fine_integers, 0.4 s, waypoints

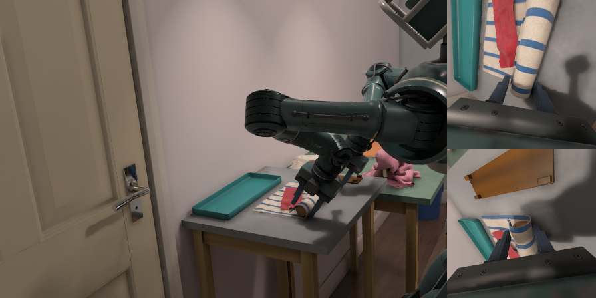R 374 -100 30, 52 10 -85, -85 -1 -52, 47. L 372 112 30, 53 -10 -84, -85 0 -53, 49. Base. Camera -193 1271 570, 56 -79 -27, -83 -55 -10
37412,-10007,2985,-19087,18462,-4386,4680,37247,11222,3042,-19078,19681,-6468,4853,0,0,0

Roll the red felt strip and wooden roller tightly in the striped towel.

37431,-10051,3137,-19487,18903,-3726,2783,37217,11247,3067,-19580,20191,-5767,2777,-7,6,-1
